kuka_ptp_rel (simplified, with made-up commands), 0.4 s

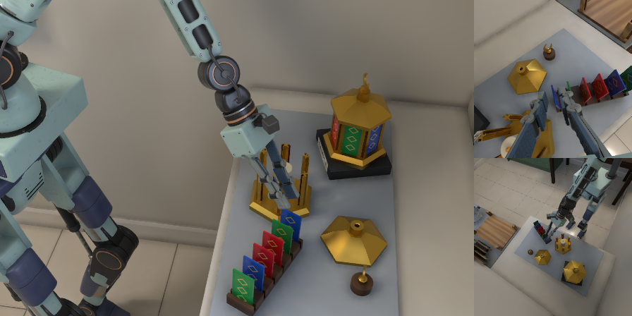R joints -46 40 -34 116 -26 0 60, 603 99 162, 57 -13 -81, -17 -98 4, 23. Torso joints 399. Base. Camera 836 -681 1073, -28 65 -71, 92 40 0

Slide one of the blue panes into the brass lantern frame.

PTP_REL {A1 2.52, A2 4.50, A3 0.70, A4 -0.89, A5 1.20, A6 -5.83, A7 0.53}
